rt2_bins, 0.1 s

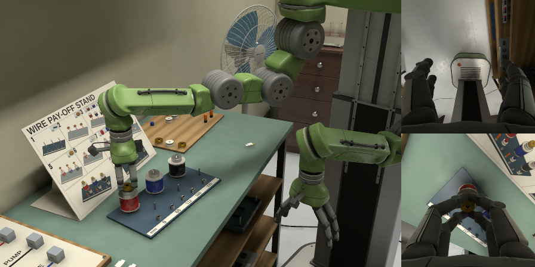R 618 -404 93, 0 0 -100, -56 -83 0, 0, tips 19 -5 144, 18 4 145, -18 2 145, -18 -4 145. L 388 34 31, 0 0 -100, 0 -100 0, 126, tips 18 74 147, 18 -74 147, -18 -74 147, -18 74 147. Base. Camera 1205 430 748, -65 -61 -45, -67 74 -3

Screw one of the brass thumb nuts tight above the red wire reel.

0 128 128 128 128 128 128 255 128 126 129 128 131 129 128 132 129 128 126 129 128 128 128 128 128 128 0 128 128 128 128 128 128 128 128 128 128 128 128 128 128 128
